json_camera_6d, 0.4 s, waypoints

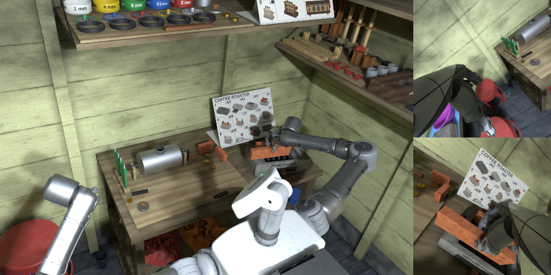R 338 54 1751, -6 82 57, -28 -57 77, 20, tips 16 33 134, 26 68 135, 7 68 136, -11 46 60. L -454 250 1121, -7 82 57, 48 53 -70, 104, tips 9 10 133, 25 -112 135, 7 -113 135, -11 -113 131. Base. Camera 1202, 7 -81 -58
{"right": {"position": [0.338, 0.054, 1.751], "rotation": [-0.958, 0.111, -0.265, -0.280, -0.568, 0.774], "gripper": 0.020, "thumb": [0.016, 0.033, 0.134], "index": [0.026, 0.068, 0.135], "middle": [0.007, 0.068, 0.136], "ring": [-0.011, 0.046, 0.060]}, "left": {"position": [-0.454, 0.250, 1.121], "rotation": [0.875, -0.230, 0.426, 0.479, 0.531, -0.699], "gripper": 0.104, "thumb": [0.009, 0.010, 0.133], "index": [0.025, -0.112, 0.135], "middle": [0.007, -0.113, 0.135], "ring": [-0.011, -0.113, 0.131]}, "base": [0.000, 0.000, 0.000]}

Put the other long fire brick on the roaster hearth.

{"right": {"position": [0.413, 0.053, 1.779], "rotation": [-0.969, 0.090, -0.232, -0.241, -0.574, 0.783], "gripper": 0.005, "thumb": [0.017, 0.056, 0.126], "index": [0.024, 0.058, 0.132], "middle": [0.006, 0.057, 0.131], "ring": [-0.011, 0.046, 0.060]}, "left": {"position": [-0.454, 0.250, 1.120], "rotation": [0.875, -0.229, 0.426, 0.479, 0.532, -0.698], "gripper": 0.104, "thumb": [0.009, 0.010, 0.133], "index": [0.025, -0.112, 0.135], "middle": [0.007, -0.113, 0.135], "ring": [-0.011, -0.113, 0.131]}, "base": [0.000, 0.000, 0.000]}
